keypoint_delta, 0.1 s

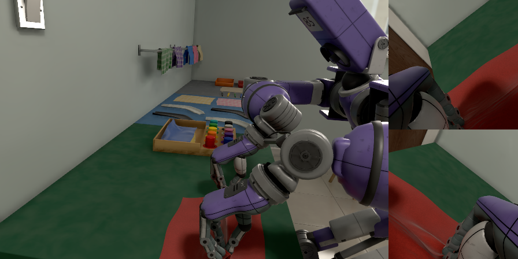R 91 336 619, -3 100 0, -99 -3 11, 0, tips 16 33 123, 21 44 123, 5 42 123, -13 47 122. L 63 334 415, -3 100 0, 99 3 -17, 0, tips 16 -31 124, 21 -44 123, 4 -43 123, -13 -47 122. Base. Camera 385, 2 29 96, 100 -6 0

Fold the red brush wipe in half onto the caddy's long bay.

R500499500t505538481i497479488m501492495r500500500 L500498500t504460481i497521488m501508495r500500500 B500500500
